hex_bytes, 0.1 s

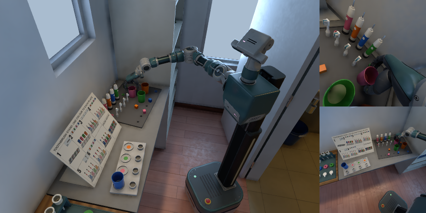R -185 922 1232, 0 100 0, -100 0 0, 64, tips 15 6 125, 24 86 126, 6 83 126, -10 40 66, -21 39 60. Base. Camera 1002, 2 66 75, 100 -2 0

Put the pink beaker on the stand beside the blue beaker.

7F77FC80680080080067C80A8138008007E28008007EA800800800800800800800800800800
